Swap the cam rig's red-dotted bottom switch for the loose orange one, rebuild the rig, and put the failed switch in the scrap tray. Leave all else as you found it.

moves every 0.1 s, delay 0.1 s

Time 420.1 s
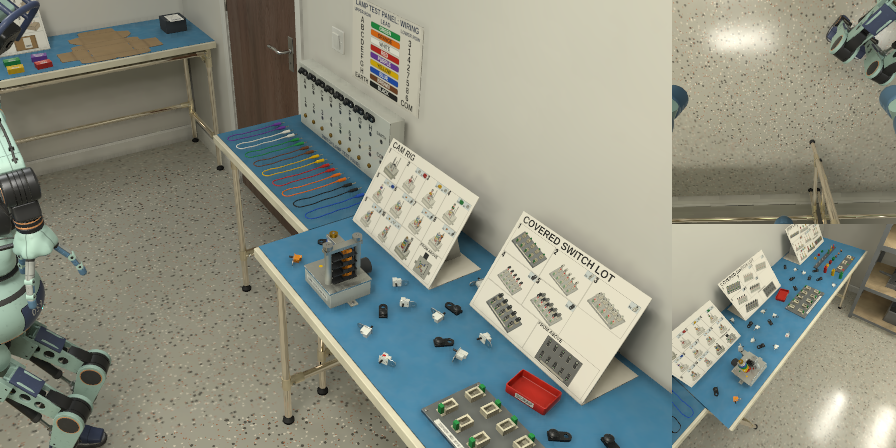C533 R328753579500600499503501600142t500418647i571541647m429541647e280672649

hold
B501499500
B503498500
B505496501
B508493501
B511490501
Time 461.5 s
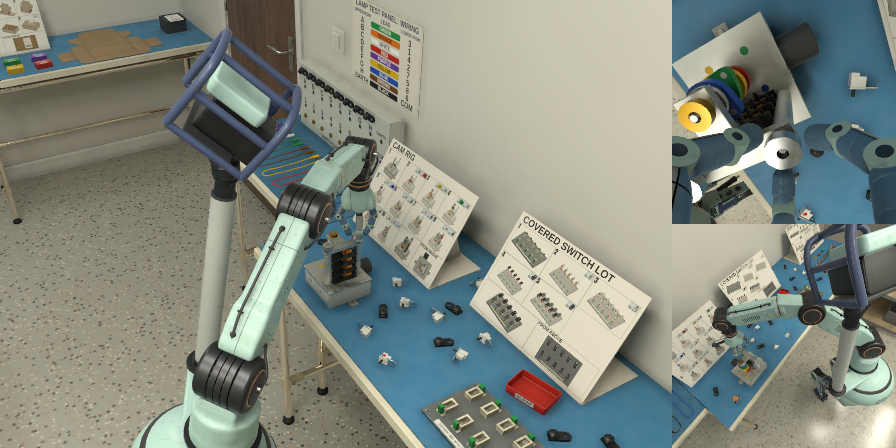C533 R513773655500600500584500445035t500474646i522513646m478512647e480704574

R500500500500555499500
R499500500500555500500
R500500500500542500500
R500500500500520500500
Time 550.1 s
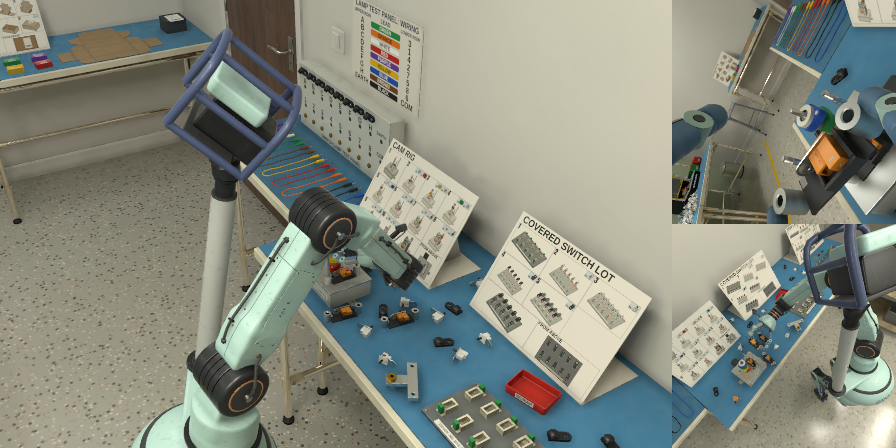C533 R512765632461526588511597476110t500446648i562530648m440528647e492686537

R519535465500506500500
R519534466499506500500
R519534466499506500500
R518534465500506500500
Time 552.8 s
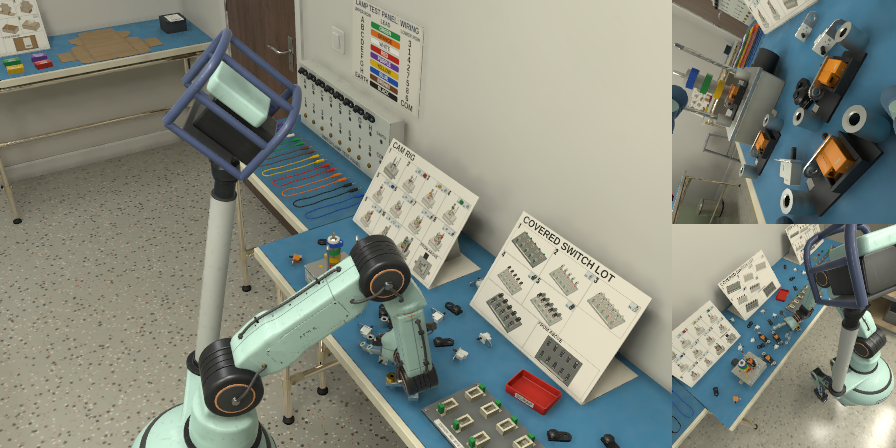C533 R531807598480526595505597475142t500418647i571541647m429541647e518708529

R502475489500499500500
R494470505500496500500
R484471527500494500500
R479474541500492500500
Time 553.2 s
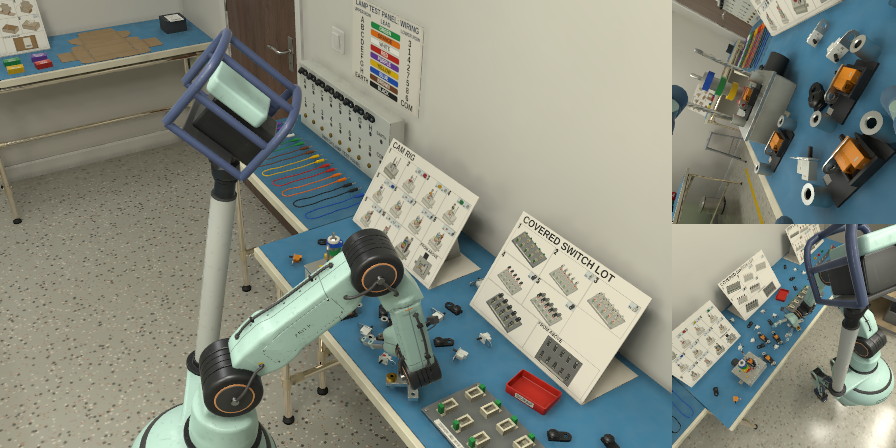C533 R530798597478526594506597475142t500418647i571541647m429541647e514702527

R477480545500491500500
R476486546500491500500
R476491546500492500500
R476496548501492500500
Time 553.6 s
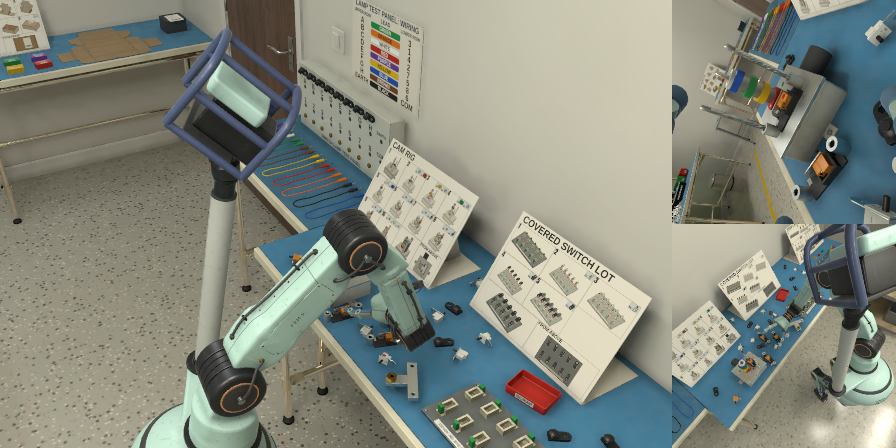C533 R520789616466526590509596475142t500418647i571541647m429541647e506697536

R475499549501492500500
R475501548500492500500
R477503545500493500500
R481510536501496500500
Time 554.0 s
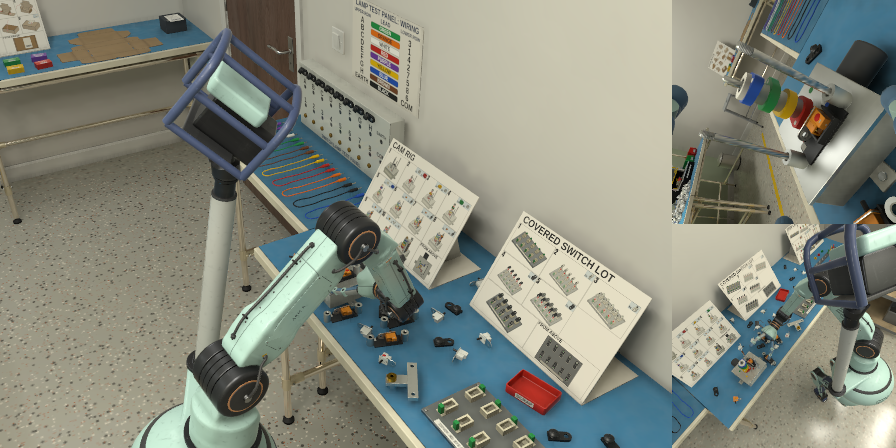C533 R509788637455526585512597477142t500418647i571541647m429541647e503700548

R486515526
R493512513
hold
hold
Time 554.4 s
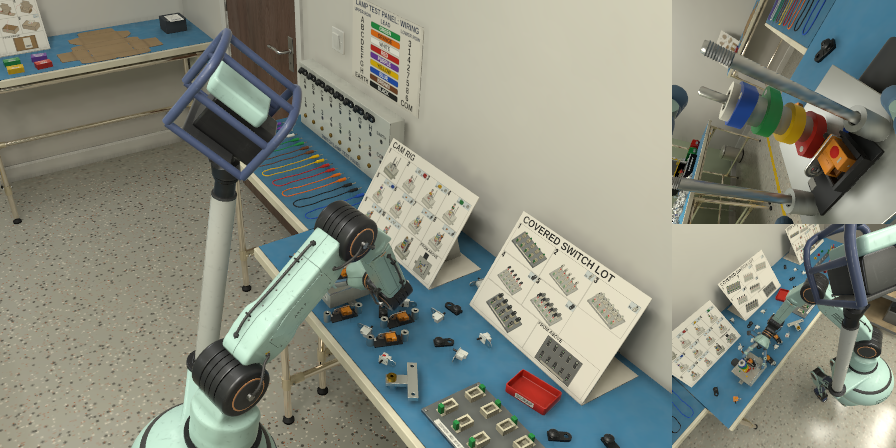C533 R502793649451525584513597478142t500418647i571541647m429541647e502705557

hold
R500501502499500500500t500506500i495497500m505497500
R499501503t500512500i489494500m510494500
Rt500511500i490494500
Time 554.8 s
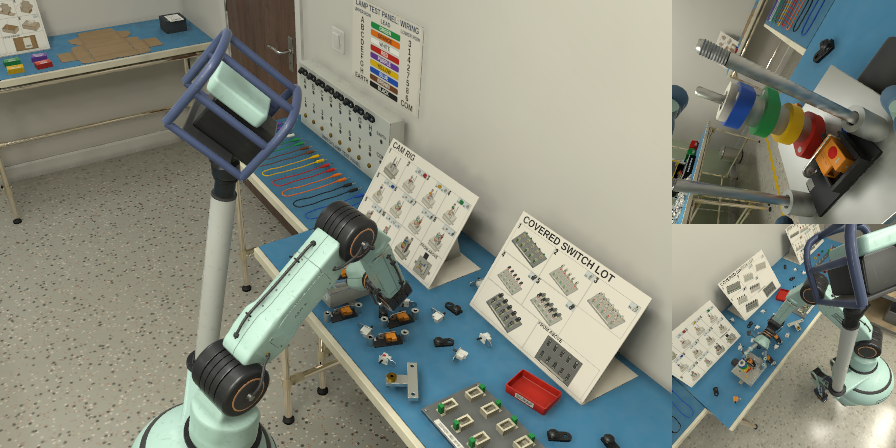C533 R502793649452526584513597478142t500419647i570541647m430541647e502706557

Rt500509499i491495499m509495499
Rt500506500i502501500m498501500
Rt500505500
Rt500505500
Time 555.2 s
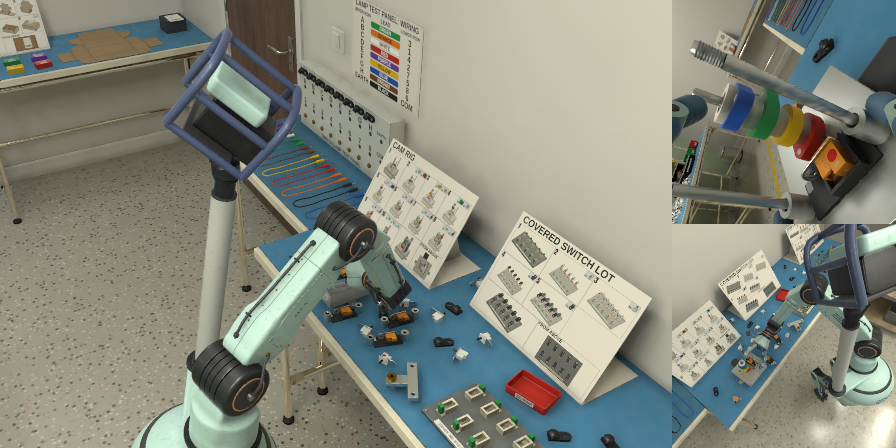C533 R502793650452526583513597477125t500433647i563536646m438535646e502706557

Rt500503500i498499500m501499500
Rt500498501i492495502m508496502
Rt500498500i496498500m503498500
Ri501500500m502499500
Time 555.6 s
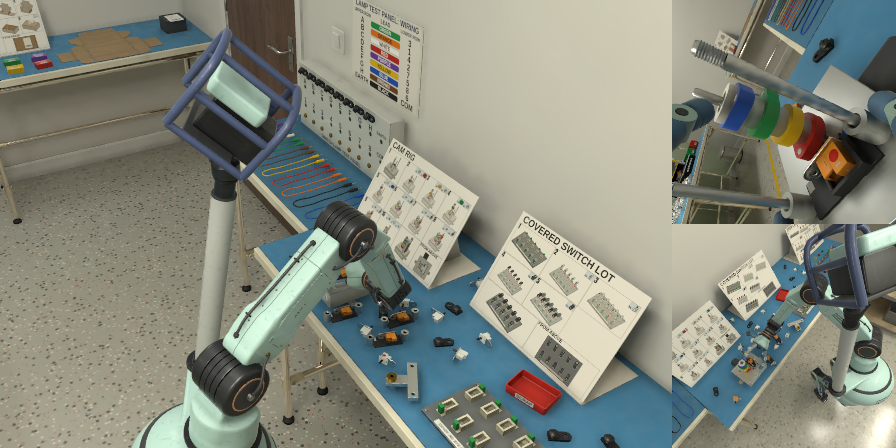C533 R502793650452526583513597477123t500436647i563536647m437536647e502706557

Rt500503500i499500500m500501500
Rt500502501i491496502m508496502
Rt500507501i483491503m515492503
Rt500510501i479489503m520489503
